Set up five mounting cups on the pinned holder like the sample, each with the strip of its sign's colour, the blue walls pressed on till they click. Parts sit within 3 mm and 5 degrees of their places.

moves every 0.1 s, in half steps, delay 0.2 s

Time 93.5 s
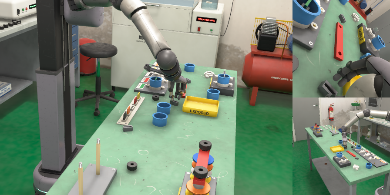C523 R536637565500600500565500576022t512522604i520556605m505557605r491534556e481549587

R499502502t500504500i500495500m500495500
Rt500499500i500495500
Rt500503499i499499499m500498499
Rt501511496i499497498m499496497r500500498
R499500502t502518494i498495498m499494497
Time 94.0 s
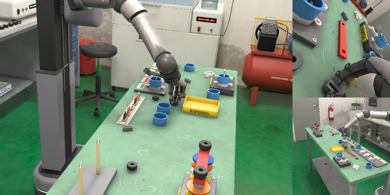C523 R536639565500600500565500576011t512526605i521550606m506550606r491534556e482551587

Rt502518494i499493498m499493497r500500497
R499494502
R498476504500502500500t501515495i499492497m500492496r500500498
R499454511500504500500r500500498
R498426539500518500500r500500498e477402506
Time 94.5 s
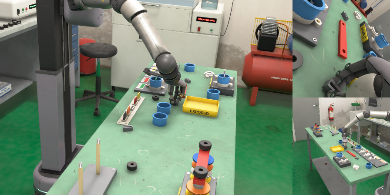C523 R536639565500600500565500576009t513528604i520550605m505550605r491534553e482551587

R493412575500532500500
R488424620501552498500r500500498
R481448650501566498500
R478474660500570500500e431408503
R474492655501568503500r500501498
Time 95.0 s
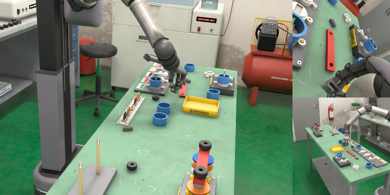C523 R536627574501600500575499566009t513528604i520550605m505550605r491534550e477533589

R472502650500562504500e399534416
R473500648500562504500e409590401
R478494646499562502500e448606421
R484488645499568497500r500501499e511584470
R487486647498572495500
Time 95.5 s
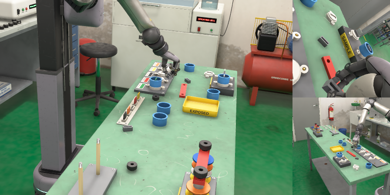C523 R532626604500600501597500526009t513528604i520550605m505549605r491535548e462528581

R491490635499564493500e599516549
R491492613500552496500e598500562
R493496575500534496500
hold
hold
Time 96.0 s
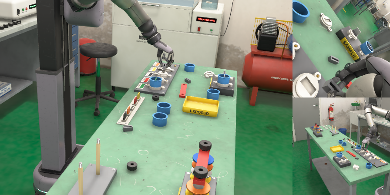C523 R529624631501600499599499483009t513528604i520550605m505549605r491536547e472538583

hold
hold
hold
R501520503
R501538503
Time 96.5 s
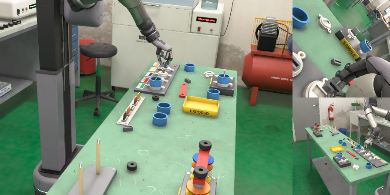C523 R528624636502600500597498475009t513528604i520550605m505549605r491536547e477537586

R501544503
R502538501
R502528501
R499522502
R499514502
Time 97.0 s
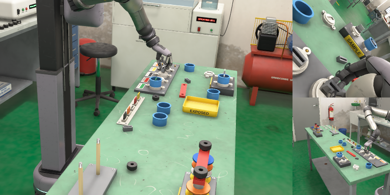C523 R529631636502600500597498475009t513528604i520550605m505549605r491536547e479541587

hold
hold
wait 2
Rt500508498i499496499m500496499
Rt500499500i500499500m500499500
Rt500498500i500502500m500501500
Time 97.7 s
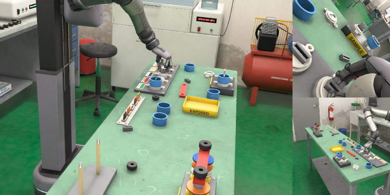C523 R529633636502600500597498475009t513528604i520550605m505550605r491536547e480543588

Rt500497500i500503500m500503500
Rt500497500i500504500m500504500
hold
hold
Rt500498500
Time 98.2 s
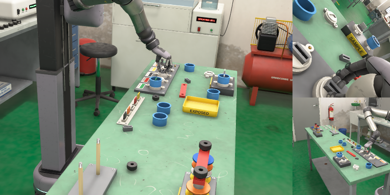C523 R529633636502600500597498475015t512525604i520553605m506552606r491536547e480543588

R499486502
R499466502t500498500
R497448476t501502500i499498500m500498499r500498508
R490440432t501510498i499495499m499494498r500498507
R481448384501500503500t500501500i500499500m500498499r500499507
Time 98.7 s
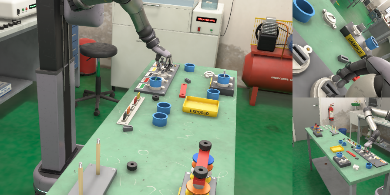C523 R529630636502600500597498475019t512523604i520554605m506554606r491536547e480542587

R474464349t500506499i500497499m500496499r500500502
R467482332t500498501i500501500m500502501r500500502
R462492325500500500500t500499501i500501500m500502501
R462498347
R468500382e364588468
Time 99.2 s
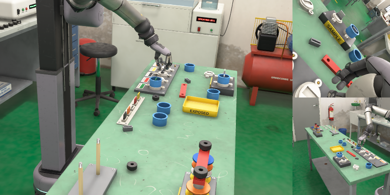C523 R525622610501600500597499475010t513528604i520551605m505551605r491534555e457539575

R477502418e389620483
R482502439e399664500
R484502444e414666514
R480502442e432634523
R471500417e437602530
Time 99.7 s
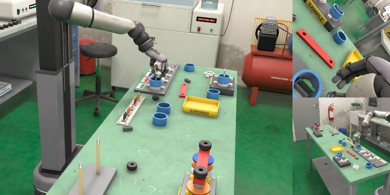C523 R520622589502600500597498475013t513526604i520552605m505552605r491534556e430558568

R456500380499500502500e432580535
R442500351e434564536
R431500334499500502500e443546531
R423500332e456530524
R417500333e470520518
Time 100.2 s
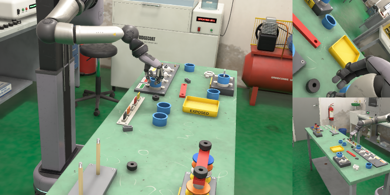C523 R513623568501600500597499475013t513526604i520552605m505552605r491534556e416580573

R415498341e480512512
R413498349e493504505
R424498373
R436498402
R458498438499500502500
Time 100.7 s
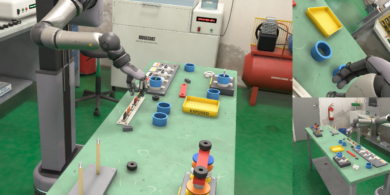C523 R497623536501600501597500475013t513526604i520552605m505552605r491534556e410584577

R476498467
hold
hold
hold
R502498501
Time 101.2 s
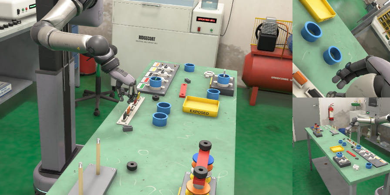C523 R490623525500600500597500475013t513526604i520552605m505552605r491534556e410583576

hold
R501520503
R498550504e501520507
R498568504
R498568504t500502500m500498500
R501550503t500505500i500496500m500495500
R501532503t500505500m500495500
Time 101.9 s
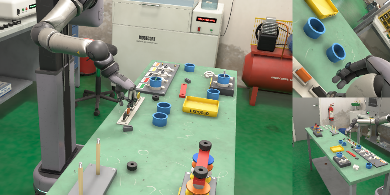C523 R489628525500600500597500475013t513526604i520552605m505552605r491534556e410585577

R501516503t500505500i500496500m500495500
Rt500505500i500496500m500495500
R499502502t500505500i500496500m500495500
Rt500501500i500496500m500499500
Rt500502499m500498499
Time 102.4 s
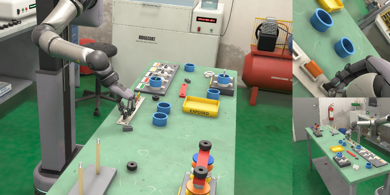C523 R489635525500600500597500475003t513532605i520548605m505547606r491534556e411586577

Rt501509497i499497499m499495498r500500499
Rt501516494i499495498m499492496r500500497
Rt502519492i498493497m499491495
R501494503
R501474503m499491495r500500498
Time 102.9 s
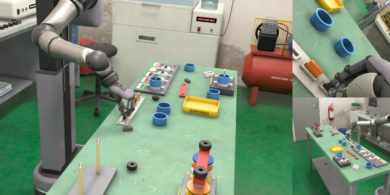C523 R489636525500600500597500475000t513533605i520546605m505545606r491534555e411586577

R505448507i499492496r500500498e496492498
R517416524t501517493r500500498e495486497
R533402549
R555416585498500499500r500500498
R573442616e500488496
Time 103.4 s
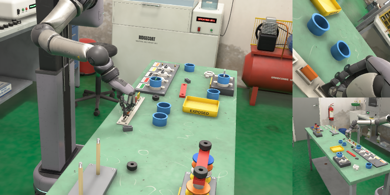C523 R490630526500600500597500475000t513534604i520546605m504545605r491534551e410585577

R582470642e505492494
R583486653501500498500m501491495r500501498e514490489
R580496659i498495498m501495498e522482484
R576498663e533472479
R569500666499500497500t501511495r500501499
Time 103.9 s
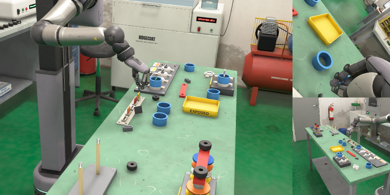C523 R503618547500600499597500475000t513540602i520544604m504541603r491534549e410583576

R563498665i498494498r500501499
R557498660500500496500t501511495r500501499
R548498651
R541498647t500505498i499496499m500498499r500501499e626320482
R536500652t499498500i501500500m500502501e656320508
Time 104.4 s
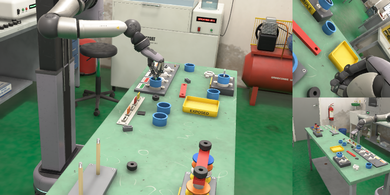C523 R517618579501600498597498475000t514540602i520545605m505540604r491536547e420573570

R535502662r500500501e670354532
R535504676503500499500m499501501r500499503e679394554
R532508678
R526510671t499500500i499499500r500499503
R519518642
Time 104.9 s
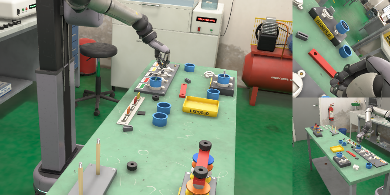C523 R525618608502600498597497475000t514538603i521546605m505542605r491536547e449541571

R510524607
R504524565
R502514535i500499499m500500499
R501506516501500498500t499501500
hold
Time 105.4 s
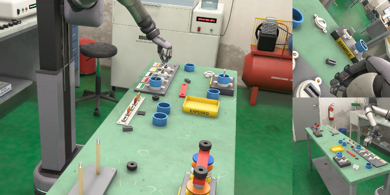C523 R528622634503600499597497475000t513537603i520546605m504542605r491535550e474537585

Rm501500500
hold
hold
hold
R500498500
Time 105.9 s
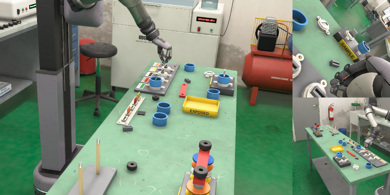C523 R529622636503600499597496475000t513538603i520546605m505542604r491535550e476537586

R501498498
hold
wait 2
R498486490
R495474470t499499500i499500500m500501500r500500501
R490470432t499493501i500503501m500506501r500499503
